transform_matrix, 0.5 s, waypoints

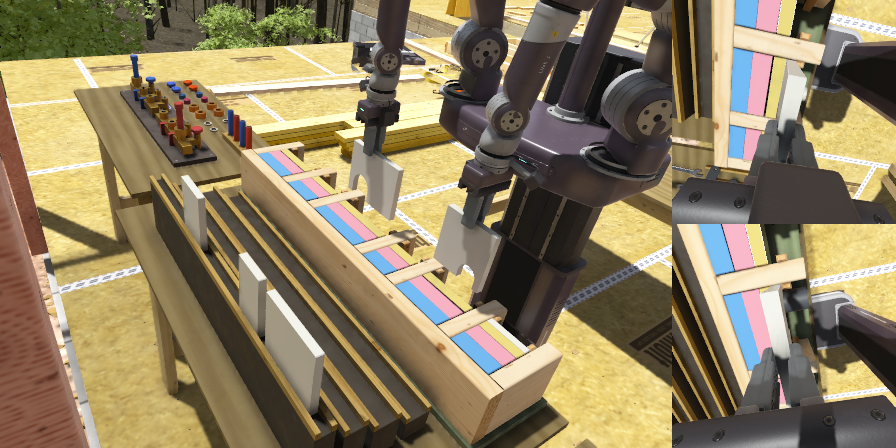R 233 -291 338, 0 0 -100, -100 1 0, 16. L 235 53 336, 1 -1 -100, -100 0 -1, 16. Base. Camera 960 564 841, -50 -67 -55, -83 54 10
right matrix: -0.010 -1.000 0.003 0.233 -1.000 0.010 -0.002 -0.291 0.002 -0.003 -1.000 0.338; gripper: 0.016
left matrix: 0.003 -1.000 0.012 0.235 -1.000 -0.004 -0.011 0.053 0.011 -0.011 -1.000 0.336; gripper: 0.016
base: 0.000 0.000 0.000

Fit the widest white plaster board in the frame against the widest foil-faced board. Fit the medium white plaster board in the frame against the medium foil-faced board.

right matrix: -0.011 -1.000 0.001 0.235 -1.000 0.011 0.000 -0.290 0.000 -0.002 -1.000 0.235; gripper: 0.009
left matrix: -0.005 -1.000 -0.004 0.237 -1.000 0.005 0.001 0.056 -0.001 0.004 -1.000 0.234; gripper: 0.009
